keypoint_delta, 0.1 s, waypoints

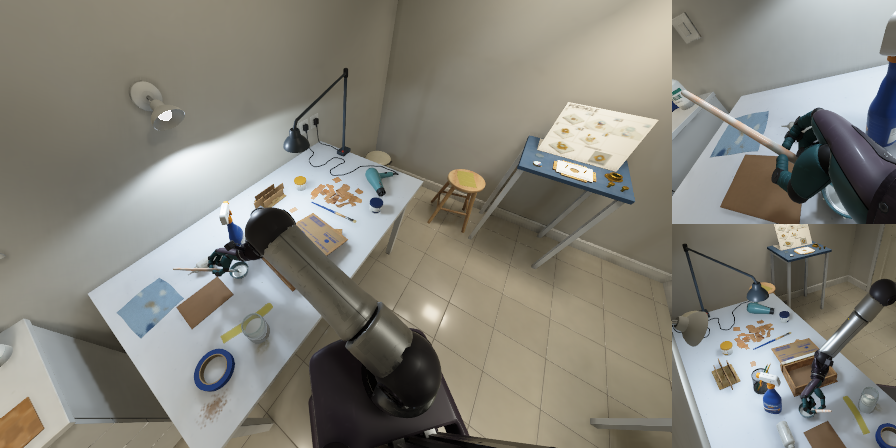R -453 740 403, -58 57 -58, -71 0 71, 0, tips 19 36 106, 19 56 107, 6 45 63, -10 43 55, -22 42 51. Base. Camera 849, 0 76 65, 100 0 0

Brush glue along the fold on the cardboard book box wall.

R504471503503501497496501503t502514493i502486491m500500500r500500500l501500501 B500500500
